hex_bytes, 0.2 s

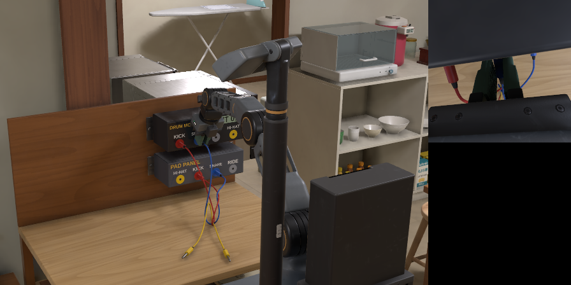R -41 735 2171, -24 87 42, 87 1 49, 13. Base. Camera 987, 0 33 95, 100 0 0

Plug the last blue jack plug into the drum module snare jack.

81D7FF814800800800FF8800800800
